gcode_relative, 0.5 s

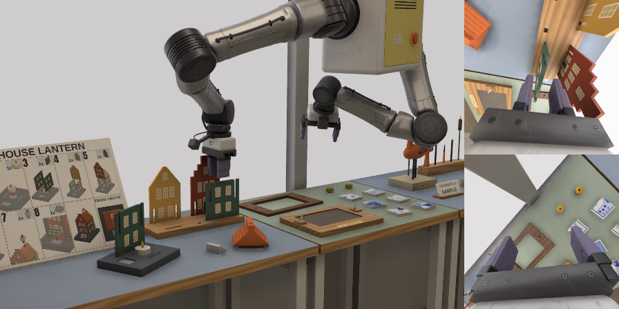R 239 -133 214, 33 -35 -88, -81 -57 -8, 94. L 327 295 156, 0 1 -100, 96 -29 0, 30. Base. Camera -812 1818 582, 57 -80 -19, -81 -58 0

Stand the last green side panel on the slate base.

T2 G91 G1 X-2.4 Y-10.8 Z-4.5 A-0.1 B0.4 C-1.2 S29.8
